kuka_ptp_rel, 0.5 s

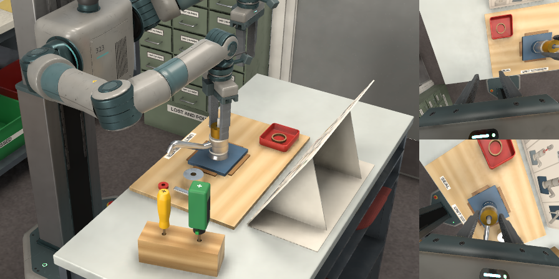R joints 103 27 -86 105 -76 97 -156, 554 -83 111, 0 0 -100, 82 -57 0, 57. L joints 119 38 -89 111 -62 99 -104, 500 168 210, 0 0 -100, 1 -100 0, 58. Torso joints 596. Camera 1344 -1508 1150, -42 72 -55, 86 51 1

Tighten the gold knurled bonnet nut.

R: PTP_REL {A1 0.66, A2 0.13, A3 -1.00, A4 0.23, A5 0.27, A6 -0.85, A7 0.29}
R: GRIP(36.5)
L: PTP_REL {A1 -0.07, A2 0.01, A3 -0.03, A4 0.08, A5 -0.08, A6 -0.07, A7 0.04}
SET_torso({t1 0.9})
